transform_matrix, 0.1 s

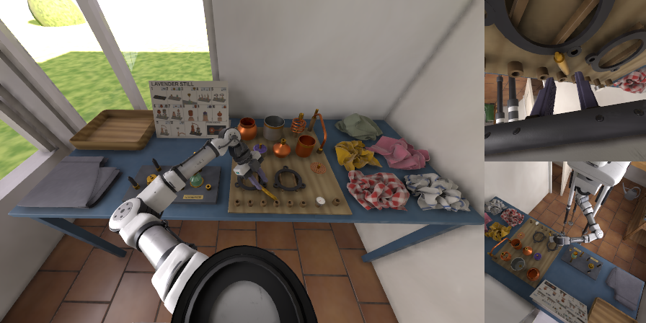R 627 -66 73, -30 -55 -78, 78 -61 13, 31. Base. Camera 249 2 607, 68 2 -74, 3 -100 0
matrix: 0.548 0.782 -0.296 0.627 0.570 -0.608 -0.552 -0.066 -0.612 0.134 -0.779 0.073; gripper: 0.031
base: 0.000 0.000 0.000

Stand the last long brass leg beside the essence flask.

matrix: 0.548 0.783 -0.294 0.626 0.572 -0.608 -0.551 -0.067 -0.610 0.134 -0.781 0.070
